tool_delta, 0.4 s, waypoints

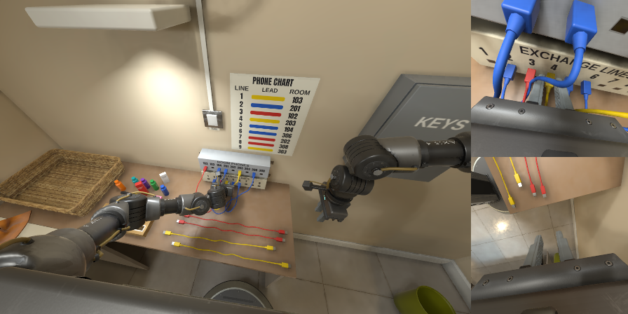R 302 545 247, 0 100 0, 17 0 98, 26. L -52 727 500, 13 63 76, 99 0 -17, 21. Base. Camera 1571, 0 72 70, 100 0 0

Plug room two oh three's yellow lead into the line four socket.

R500500500 L500500494500500500503 B500500500
